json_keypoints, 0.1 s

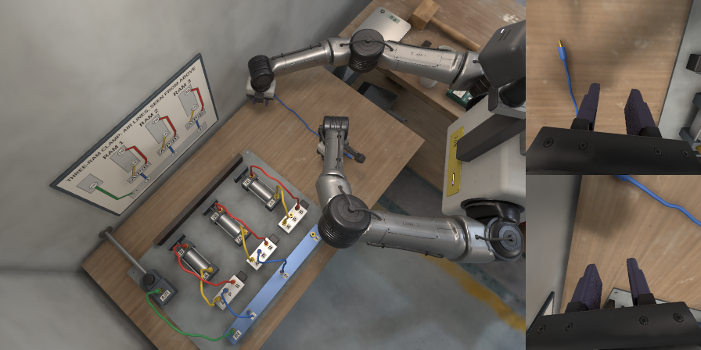R 715 -157 123, 0 -1 -100, -100 -7 0, 36. L 425 5 121, -16 12 -98, 60 80 0, 36. Base. Camera 563 454 1170, 7 -30 -95, -97 -23 0
{"right": {"points": [714.8, -155.0, 242.9, 743.3, -154.7, 123.0, 687.3, -158.6, 122.8]}, "left": {"points": [443.7, -9.2, 238.8, 441.7, 27.1, 121.1, 408.0, -17.8, 121.2]}, "base": [0.0, 0.0, 0.000]}

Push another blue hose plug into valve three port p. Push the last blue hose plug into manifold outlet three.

{"right": {"points": [709.0, -152.0, 236.5, 739.8, -164.1, 117.8, 684.6, -174.3, 117.8]}, "left": {"points": [442.0, -25.5, 231.4, 429.0, 17.6, 116.7, 396.5, -28.2, 117.0]}, "base": [-0.1, -0.2, 0.000]}
